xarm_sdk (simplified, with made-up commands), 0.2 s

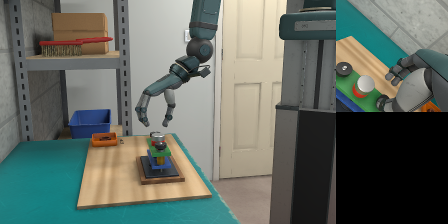R 470 -354 136, 13 -3 -99, 66 -74 11, 37, tips 15 21 124, 24 73 125, 6 73 125. Base. Camera 1235 104 350, -86 -47 -21, -48 88 -1
arm.set_servo_cartesian([470.0, -354.1, 135.6, 173.8, -4.6, 42.4])
arm.set_gripper_position(323)
arm.move_thumb(15.0, 21.3, 124.0)
arm.move_index(24.3, 73.1, 125.2)
arm.move_middle(6.4, 72.6, 125.3)
base.move(0.0, 0.0, 0.0)

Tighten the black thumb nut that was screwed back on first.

arm.set_servo_cartesian([494.6, -335.0, 136.5, 172.5, 5.1, 56.9])
arm.move_thumb(14.5, 21.6, 123.9)
arm.move_index(24.2, 73.5, 125.4)
arm.move_middle(6.5, 72.7, 125.2)
